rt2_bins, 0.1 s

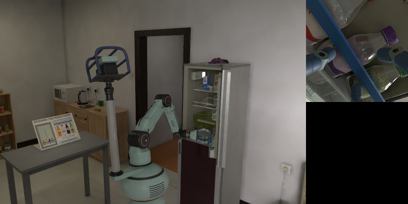R -85 -617 1046, -76 -65 -2, -57 64 52, 66, tips 0 -41 147, 34 19 146, -37 20 147. Base. Camera -1460 849 1761, 81 -55 -21, -56 -83 0

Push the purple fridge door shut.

0 137 136 130 128 128 128 138 128 128 128 128 128 128 128 128 128 128 128 128
